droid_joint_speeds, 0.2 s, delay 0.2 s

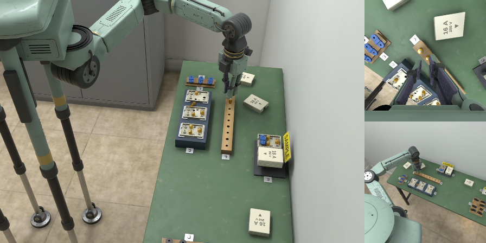R joints -59 102 85 104 -103 -92 96, 712 53 79, -1 0 -100, 63 -78 0, 18. Torso joints 611. Base. Camera 502 -1036 993, 3 72 -70, 100 -4 1

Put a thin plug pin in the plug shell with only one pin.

[-0.01, -0.04, 0.03, 0.01, 0.05, 0.03, 0.00, 0.94, 0.000, 0.000, 0.000, 0.00]
